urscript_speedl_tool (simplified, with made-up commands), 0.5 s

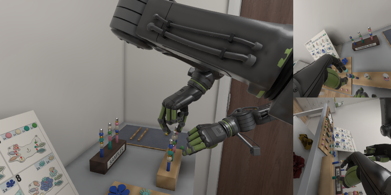R 152 308 557, -70 68 23, -58 -35 -74, 15, tips 15 26 125, 15 68 125, 7 43 74, -10 40 66, -22 39 60. L 89 209 525, -1 100 -1, 98 1 20, 21, tips 15 -28 125, 24 -64 126, 7 -64 126, -10 -41 66, -21 -39 59. Base. Camera 404, 1 21 98, 100 -3 0

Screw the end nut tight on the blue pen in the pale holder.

right: speedl(in_tool([0.024, 0.052, 0.009, -0.08, -0.35, -0.60]), a=5)
right: rq_move(216)
right: set_thumb([0.000, 0.000, 0.000])
right: set_index([0.000, 0.000, 0.000])
right: set_middle([0.000, 0.000, 0.000])
right: set_ring([0.000, 0.000, 0.000])
right: set_little([0.000, 0.000, 0.000])
left: speedl(in_tool([0.000, -0.001, 0.000, 0.01, 0.00, -0.32]), a=5)
left: rq_move(199)
left: set_thumb([0.000, 0.000, 0.000])
left: set_index([0.000, 0.000, 0.000])
left: set_middle([0.000, 0.000, 0.000])
left: set_ring([0.000, 0.000, 0.000])
left: set_little([0.000, 0.000, 0.000])
set_base([0.000, 0.000, 0.000])
